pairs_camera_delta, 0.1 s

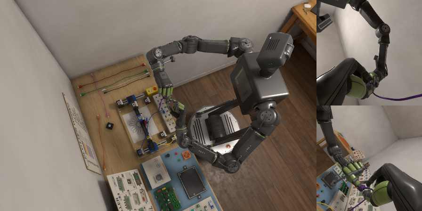R 39 -40 1127, -3 87 49, 50 43 -75, 4, tips 15 33 124, 16 60 125, 7 44 74, -10 40 66, -21 40 59. L 57 -18 1146, -74 -66 -11, -67 74 3, 0, tips 15 -37 124, 16 -57 126, 6 -46 62, -10 -42 56, -22 -42 51. Base. Camera 1424, 3 -38 -92

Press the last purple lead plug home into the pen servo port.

R: position x=+1 y=+0 z=+0 rotation rx=+0.2 ry=+0.2 rz=-0.4 grip=+1 thumb thumb_x=+0 thumb_y=-1 thumb_z=+1 index index_x=+0 index_y=+1 index_z=+1 middle middle_x=+0 middle_y=+0 middle_z=+1 ring ring_x=+0 ring_y=+0 ring_z=+0 little little_x=+0 little_y=+0 little_z=+0 | L: position x=+0 y=+0 z=+0 thumb thumb_x=+1 thumb_y=-12 thumb_z=-4 index index_x=+2 index_y=+12 index_z=-4 middle middle_x=+0 middle_y=+0 middle_z=+0 ring ring_x=-1 ring_y=+0 ring_z=+0 little little_x=+1 little_y=+1 little_z=+1
